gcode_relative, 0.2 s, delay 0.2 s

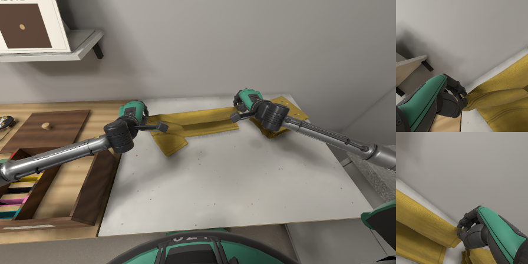R 555 -213 958, 47 4 -88, 88 6 48, 0, tips 16 46 121, 22 58 125, 4 56 124, -12 52 122, -28 54 109. L 520 162 956, 46 3 -89, -88 -7 -46, 0, tips 18 -44 122, 24 -59 126, 4 -59 125, -12 -52 122, -28 -55 109. Base. Head -5 48. Camera 101 -7 1371, 63 -6 -78, -9 -100 0

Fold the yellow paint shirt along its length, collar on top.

T1 G91 G1 X-5.0 Y-0.9 Z-1.7 A0.0 B-0.6 C0.5 S0.0
T2 G91 G1 X-6.5 Y-0.6 Z-1.2 A-0.1 B-0.5 C0.0 S0.0
